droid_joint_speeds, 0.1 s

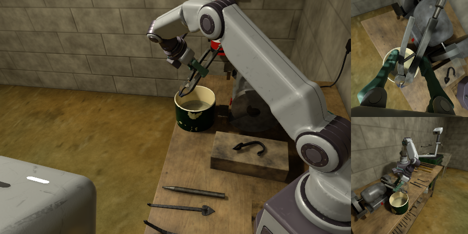R joints -6 56 63 -41 71 -71, 533 -82 230, -1 -62 -78, -100 -4 4, 49. Camera -63 363 698, 64 -37 -68, -55 -83 -6

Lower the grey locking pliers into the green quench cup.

[0.01, 0.13, 0.06, -0.04, -0.14, 0.13, 0.61]
